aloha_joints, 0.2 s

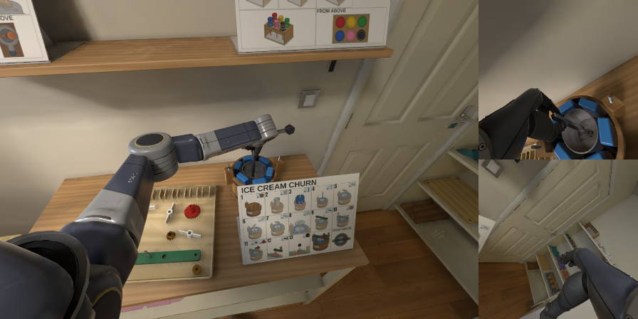R joints 105 84 -58 139 58 -85 42, 357 -402 1279, 26 -33 -91, 89 -29 36, 96, tips 15 -12 123, 21 106 124, 4 106 125, -13 107 122, -28 104 102. L joints 13 80 -89 55 45 -76 79, 680 122 1071, 1 0 -100, -86 -50 0, 0, tips 17 -39 124, 16 -57 125, 6 -45 63, -11 -43 55, -22 -42 50. Torso joints 732. Base. Camera 113 21 1598, 69 20 -69, 28 -96 0
[0.228, 1.398, -1.550, 0.966, 0.779, -1.319, 1.381, 0.00, 0.017, -0.039, 0.124, 0.016, -0.057, 0.125, 0.006, -0.045, 0.063, -0.011, -0.043, 0.055, -0.022, -0.042, 0.050, 1.838, 1.458, -1.014, 2.428, 1.012, -1.488, 0.740, 1.00, 0.015, -0.012, 0.123, 0.021, 0.106, 0.124, 0.004, 0.106, 0.125, -0.013, 0.107, 0.122, -0.028, 0.104, 0.102, 0.732, 0.000, 0.000, 0.000]

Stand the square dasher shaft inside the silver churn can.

[0.228, 1.399, -1.550, 0.966, 0.780, -1.320, 1.381, 0.00, 0.020, -0.064, 0.113, 0.020, -0.033, 0.113, 0.006, -0.045, 0.063, -0.011, -0.044, 0.055, -0.022, -0.042, 0.050, 1.838, 1.458, -1.014, 2.428, 1.012, -1.488, 0.740, 1.00, 0.015, -0.012, 0.123, 0.021, 0.106, 0.124, 0.004, 0.106, 0.125, -0.013, 0.107, 0.122, -0.028, 0.104, 0.102, 0.732, 0.000, 0.000, 0.000]
